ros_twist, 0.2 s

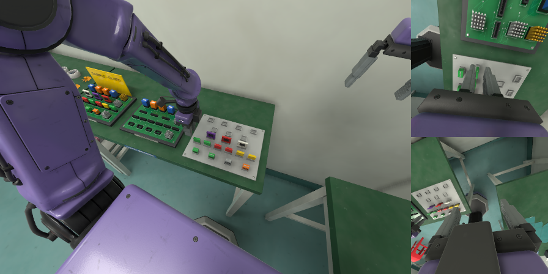R 571 -187 320, 0 0 -100, 0 -100 0, 94. L 410 254 73, 0 1 -100, 99 12 0, 21. Camera 115 33 541, 51 27 -82, 46 -89 0

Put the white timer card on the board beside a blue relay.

right_twist: {linear: {x: 0.000, y: 0.000, z: 0.000}, angular: {x: 0.00, y: 0.00, z: 0.00}}
right_gripper: {position: 0.094}
left_twist: {linear: {x: 0.072, y: -0.231, z: -0.002}, angular: {x: 0.00, y: 0.00, z: 0.00}}
left_gripper: {position: 0.021}
